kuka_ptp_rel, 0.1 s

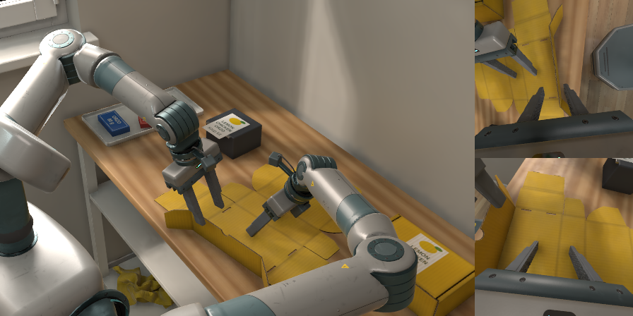R joints 93 27 -99 88 -71 56 -35, 660 -1 19, 0 51 -86, 100 -1 0, 80. L joints 107 30 -97 123 -90 76 3, 527 56 101, 23 -13 -97, -97 0 -23, 51. Torso joints 537. Base. Camera -234 -704 1034, 60 54 -59, 68 -73 3

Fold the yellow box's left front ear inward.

R: GRIP(82.1)
L: PTP_REL {A1 -1.06, A2 4.49, A3 0.91, A4 2.09, A5 1.73, A6 -1.44, A7 -2.32}
L: GRIP(53.6)
